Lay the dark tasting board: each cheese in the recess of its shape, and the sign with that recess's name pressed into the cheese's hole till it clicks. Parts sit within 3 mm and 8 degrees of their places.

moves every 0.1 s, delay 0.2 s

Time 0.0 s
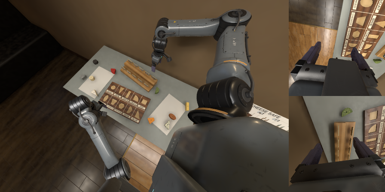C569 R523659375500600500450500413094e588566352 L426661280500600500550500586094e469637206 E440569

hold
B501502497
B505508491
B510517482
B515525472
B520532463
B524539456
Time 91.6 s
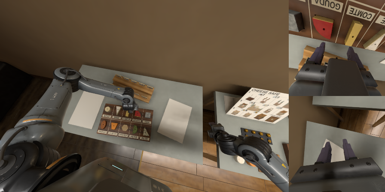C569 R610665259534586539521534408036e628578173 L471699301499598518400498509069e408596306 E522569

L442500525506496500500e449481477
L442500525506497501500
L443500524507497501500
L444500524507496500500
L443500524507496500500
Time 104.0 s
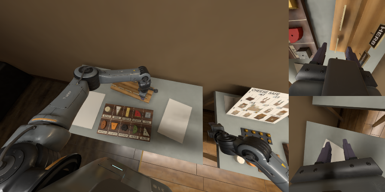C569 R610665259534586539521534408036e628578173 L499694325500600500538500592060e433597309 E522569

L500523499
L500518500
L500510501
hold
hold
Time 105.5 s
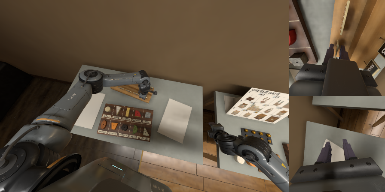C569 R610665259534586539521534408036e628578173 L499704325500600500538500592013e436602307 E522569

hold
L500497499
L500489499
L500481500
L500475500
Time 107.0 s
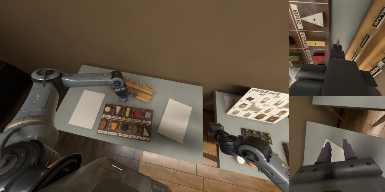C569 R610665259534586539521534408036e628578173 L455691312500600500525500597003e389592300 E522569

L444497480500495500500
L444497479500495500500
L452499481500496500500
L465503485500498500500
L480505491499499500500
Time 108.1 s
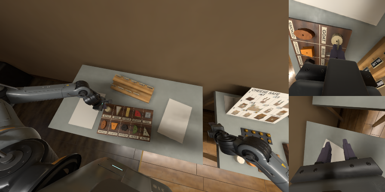C569 R610665259534586539521534408036e628578173 L419691298500600499515501599003e361580278 E522569

L501510499
L500512500
L500514501
L500514500
L500509500
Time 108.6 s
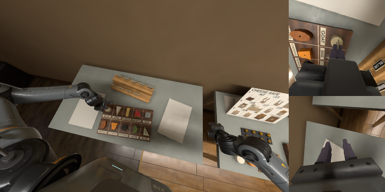C569 R610665259534586539521534408036e628578173 L419696298500600500515500599003e362581279 E522569

L500506500501499500500
L500503499
L500501500
L500500500
L500500500500500500500
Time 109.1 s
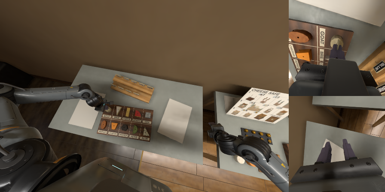C569 R609665259534586539521534408036e628578173 L419697298500600501514499599003e363582279 E522569

hold
hold
L500500500500500500519
hold
hold
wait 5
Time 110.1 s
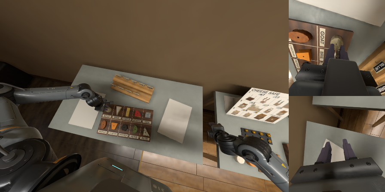C569 R610665259534586539521534408036e628578173 L419697298500600500515500599022e363582279 E522569

L501492500
L501478500
L505471510500501500500
L512476527500504500500
L522486542500506500500e520504525
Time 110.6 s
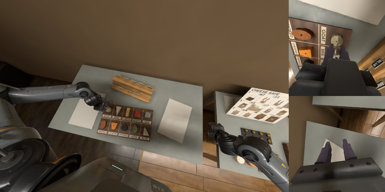C569 R609665259534586539521534408036e628578173 L420689300500600500515500599022e362580278 E522569

L526495550500507500500
L527501553500508500500
L527506551499508500500
L526511550500508500500
L526515549500508500500
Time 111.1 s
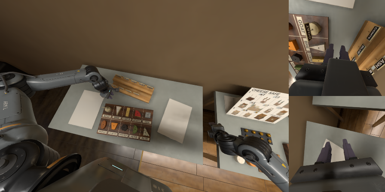C569 R609665259534586539521534408036e628578173 L434687326500600500529500596022e377584294 E522569

L522516543500506501500
L517514534501504500500
L510510521501502500500
hold
L500501501
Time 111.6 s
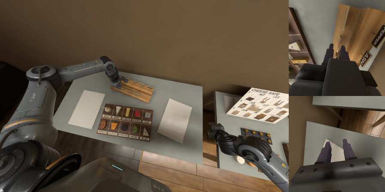C569 R610665259534586539521534408036e628578173 L444694346500600499538500593022e394590303 E522569

hold
hold
L500511500
L499521500
L500522499
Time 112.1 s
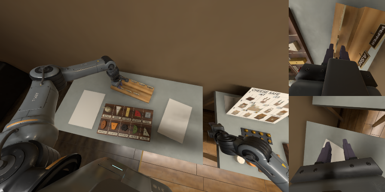C569 R610665259534586539521534408036e628578173 L445695347500600500538500593022e397590304 E522569

L500517500
L500510500
hold
hold
hold
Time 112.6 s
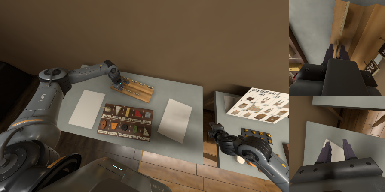C569 R610665259534586539521534408036e628578173 L445704347500600500538500592022e400595304 E522569

L500500500500500500478
hold
hold
hold
hold
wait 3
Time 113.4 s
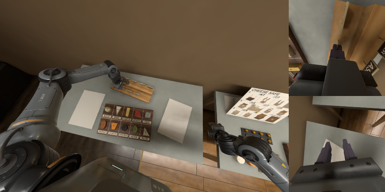C569 R609665259534586539521534408036e628578173 L445704347500600500538500592003e400595304 E522569

L500497500
L500489500
L500481500
L500475500
L505479491
L516489474500499500500
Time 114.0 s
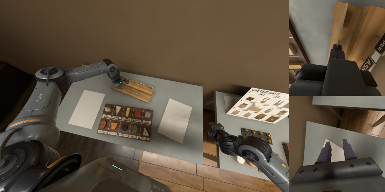C569 R610665259534586539521534408036e628578173 L445698347500600500538500592003e397591304 E522569

L525496459500498500500
L530498451500497500500
L531498449499496500500e506505501
L532498448499496500500
L532498448500496500500
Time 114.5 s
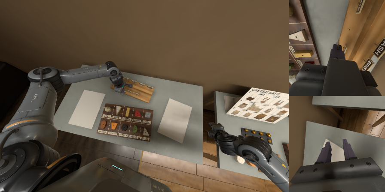C569 R610665259534586539521534408036e628578173 L454693331500600501535499594003e395592303 E522569

L532498448500496500500
L532498448499495500500e525507507
L532498448499495500500e534500512
L532497448500496500500e541496514
L531497448500496500500e548496512
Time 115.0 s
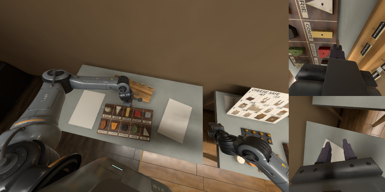C569 R610665259534586539521534408036e628578173 L474692299500600500526500596003e408596306 E522569

L530497448500495500500e555495509
L530498447500495500500e562493506
L530498447499496500500e564496499
L529498448499496500500e565498492
L525500454500497500500e559499488
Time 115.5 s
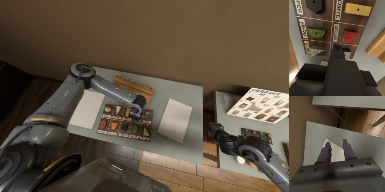C569 R610665259534586539521534408036e628578173 L491690269500600500519500598003e440594310 E522569

L519503466e546497488
L511504480500499500500e527499491
L504503492
hold
hold
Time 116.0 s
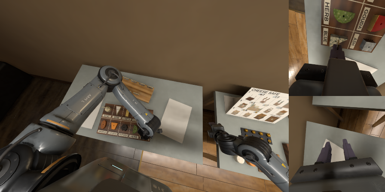C569 R610665259534586539521534408036e628578173 L501691251500600501515499599003e460593305 E522569

hold
L501503501
L501507502499500500500
L500510501
L499511500
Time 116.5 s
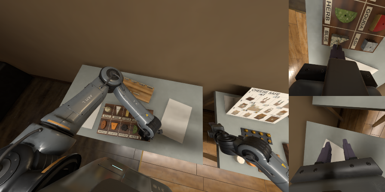C569 R610665259534586539521534408036e628578173 L501692250500600500515500599003e461594304 E522569

L500513500
L501514500
L500509500
hold
L500503500
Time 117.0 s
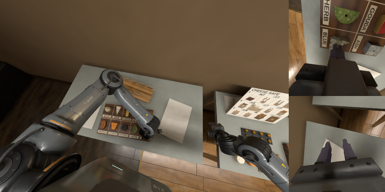C569 R609665259534586539521534408036e628578173 L501698251500600499515501599003e460597303 E522569

L500500500
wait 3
L500499500500500500519
hold
L501500500
hold
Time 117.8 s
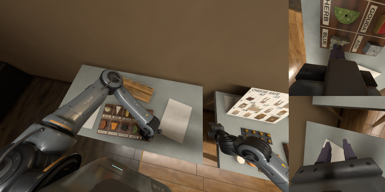C569 R610665259534586539521534408036e628578173 L501698251500600500515500599003e460597303 E522569

hold
hold
L500497500
L500484501
L499471506
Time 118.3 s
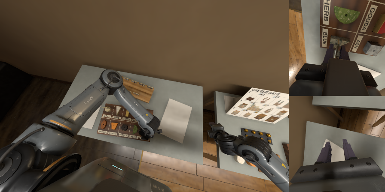C569 R610665259534586539521534408036e628578173 L501697251500600500515500599022e460597303 E522569

L498470524500501500500
L496476543500503500500
L495485555500504500500
L495494559500504500500
L495499561500504500500
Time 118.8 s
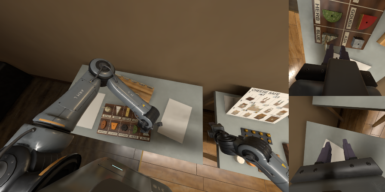C569 R609665259534586539521534408036e628578173 L500684267500600500519500598022e449584311 E522569

L495500561500504500500
L495500561500505500500e481486504
L495500561500505500500e486486503
L495500561501505500500
L495500561501505500500
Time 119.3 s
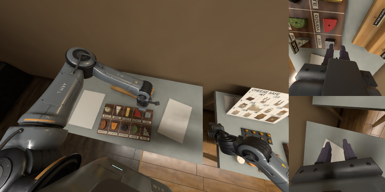C569 R610665259534586539521534408036e628578173 L498684298500600499526501597022e437578314 E522569

L495501560500505500500
L496501560500505500500
L496501560501504500500
L495502558501503500500
L496503548500503500500
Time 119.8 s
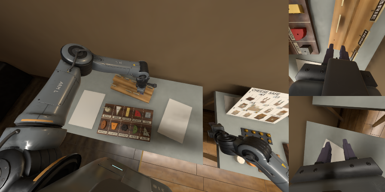C569 R610665259534586539521534408036e628578173 L495684335500600500535500593022e437574314 E522569

L498504534
L499510518501501500500
L499517506
L499521500
L500519499
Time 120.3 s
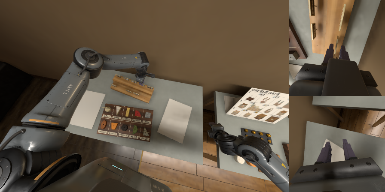C569 R610665259534586539521534408036e628578173 L494689351500600500539500592022e445579313 E522569

L501511500
L500503500
L500500500
hold
L500500500500500500478
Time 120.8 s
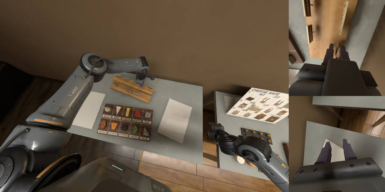C569 R610665259534586539521534408036e628578173 L494694351500600500539500592022e446582312 E522569

hold
hold
hold
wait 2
L500499500
L500493500
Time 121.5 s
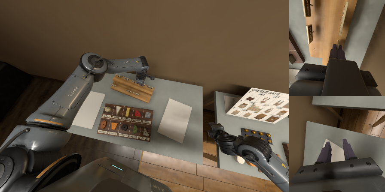C569 R610665259534586539521534408036e628578173 L494694351500600500539500592003e446582312 E522569

L500485500
L500477501
L500476497
L498486480500499500500
L495498461499497500500
